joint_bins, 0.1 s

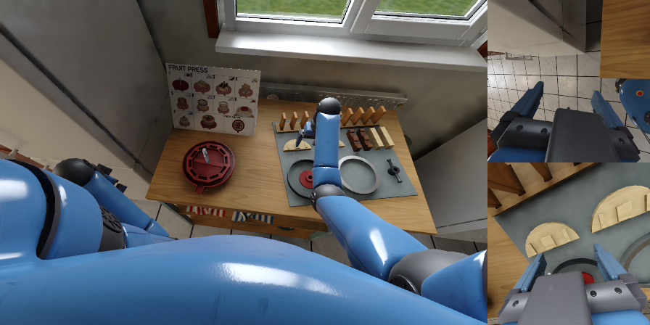R joints 1 29 77 0 -106 -1, 604 -227 73, 0 0 -100, 0 -100 0, 94. L joints 55 -3 137 0 -110 -70, 286 511 168, 23 33 -92, -21 -90 -38, 94. Torso joints 658. Base. Camera 94 8 785, 47 6 -88, 12 -99 0

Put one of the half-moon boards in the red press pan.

129 129 127 128 129 127 255 128 128 128 128 128 128 255 128 128 128 128
